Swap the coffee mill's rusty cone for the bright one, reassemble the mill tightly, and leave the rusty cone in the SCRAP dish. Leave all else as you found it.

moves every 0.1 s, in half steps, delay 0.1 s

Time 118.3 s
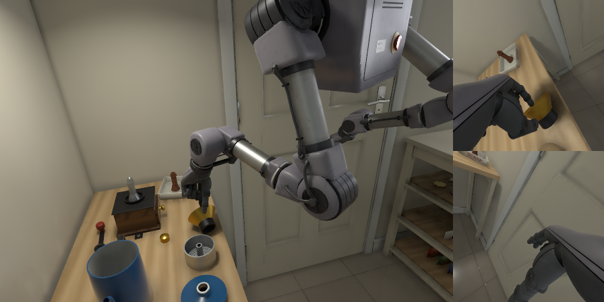C525 R593625494500600500430500572096t515488623i526605624m505606625r484606622l460602603e650545415 L472616416498594465546470416013t515473624i522434625m505457575r489460566l473462559e545573364

Lt500496500i499505500
Lt500497500i499505500
Lt500497500i499505500
Lt500497500i499505500
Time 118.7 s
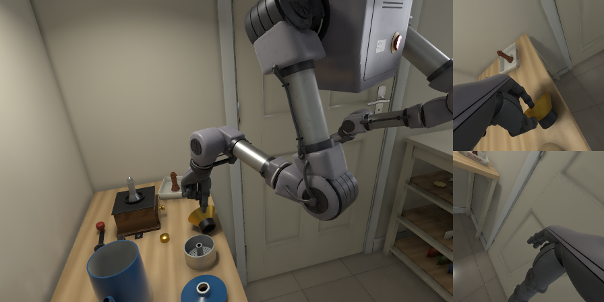C525 R593625494500600500430500572096t515488623i526605624m505606625r484606622l460602603e650545415 L472616416498594465546470416005t515469624i522440626m505457575r489460566l473462559e545573364

Lt500497500i499505500
Lt500496500i499505500
Li499506500
Lt500496500
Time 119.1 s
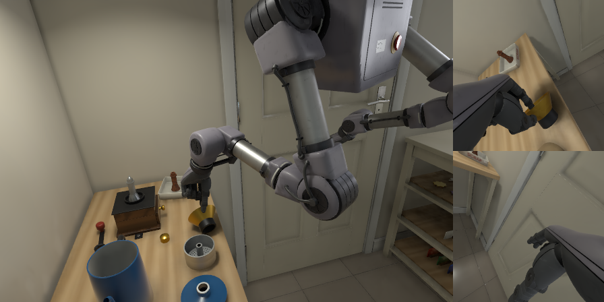C525 R593625494500600500430500572096t515488623i526605624m505606625r484606622l460602603e650545415 L472616416498594465546470416000t515465624i521446626m505457575r489460566l473462559e545573364

Lt500496500
Lt500496500
Lt501497499i500507498m500500499r500500499
Lt501492497i499513495m500500497r500500497l500500498
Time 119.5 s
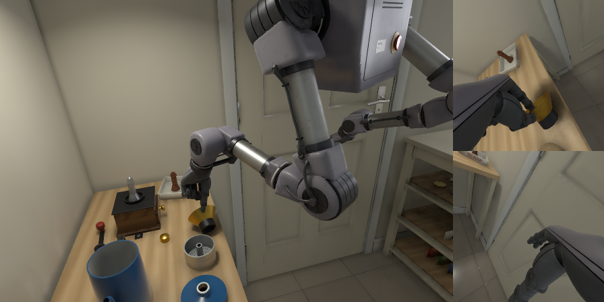C525 R593625494500600500430500572096t515488623i526605624m505606625r484606622l460602603e650545415 L472616416498594465546470416000t515462625i521448626m505457575r489460566l473462559e545573364

Lt502488495i499517493
Lt502487495i499514494m500500497r500500497l500500497
Lt503486495i499514494m500500497r500500497
Lm500500497r500500497l500500498
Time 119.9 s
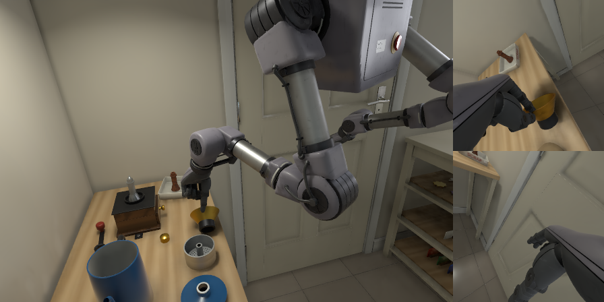C525 R593625494500600500430500572096t515488623i526605624m505606625r484606622l460602603e650545415 L472616416498594465546470416000t513462624i521451625m505457571r489460563l473462556e545573364

Lm500500497r500500497l500500498
hold
Lm500500497r500499497l500499498
hold
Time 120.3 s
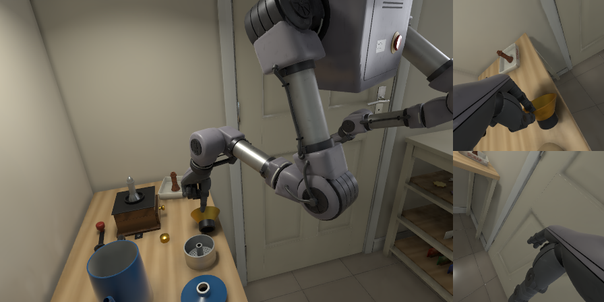C525 R593625494500600500430500572096t515488623i526605624m505606625r484606622l460602603e650545415 L472616416498594465546470416000t513462624i521451625m505457568r489460559l473462554e545573364

Lt504486495m500500497r500499498l500499498
hold
Lm500499498r500499499l500499498
hold
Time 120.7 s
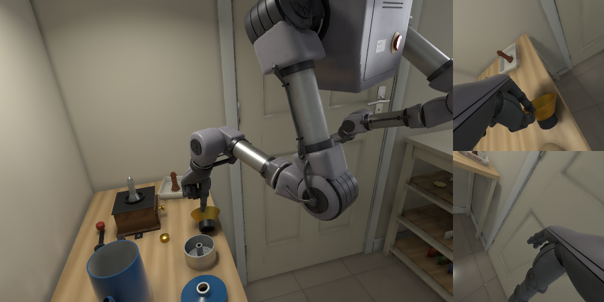C525 R593625494500600500430500572096t515488623i526605624m505606625r484606622l460602603e650545415 L472616416498594465546470416000t513462624i521451625m505456564r488458557l472461551e545573364

hold
L489492508504500503500
L477486517508500503500
L470486524508500503500
L468490527506500503500
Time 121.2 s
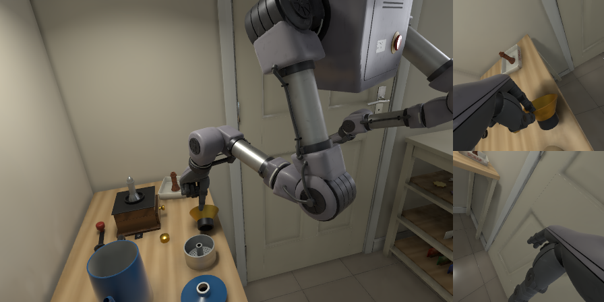C525 R593625494500600500430500572096t515488623i526605624m505606625r484606622l460602603e650545415 L469615418497595468546473415000t513462624i521451625m505456563r488458556l472460551e541574364

L467496529506502503500
L467498529506502503500
L468504525508500503500t505486495m500499499r500499499l500499500
L475510520508500503500
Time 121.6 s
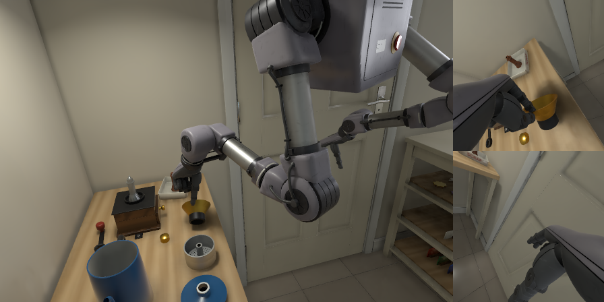C525 R593625494500600500430500572096t515488623i526605624m505606625r484606622l460602603e650545415 L463614424495596472546477414000t513462624i521451625m505456563r488458556l472460551e535576367

L484508510506500503500
L495502503
hold
hold
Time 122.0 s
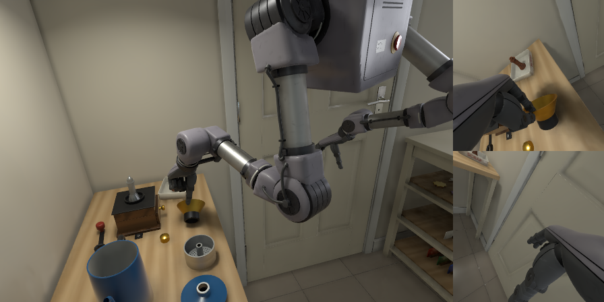C525 R593625494500600500430500572096t515488623i526605624m505606625r484606622l460602603e650545415 L460616426494597475546481414000t514462624i521451625m505455562r488457555l472460551e534576366

L500498488505500505500
L502500474513502508500
L505502464517502509500
L505502466517502509500
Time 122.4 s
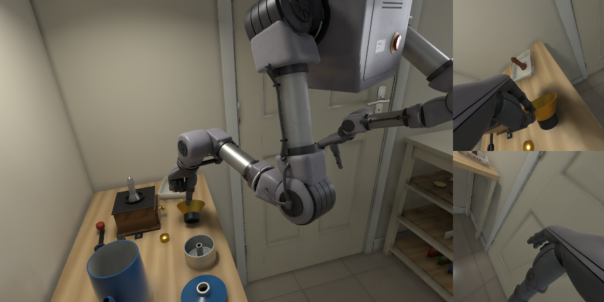C525 R593625494500600500430500572096t515488623i526605624m505606625r484606622l460602603e650545415 L460616424490598481546487412000t514462624i521451625m505455562r488457555l472460551e534572355

L504506470517502509500
L504510470517502509500
L505514468517502509500
L507516469519502509500
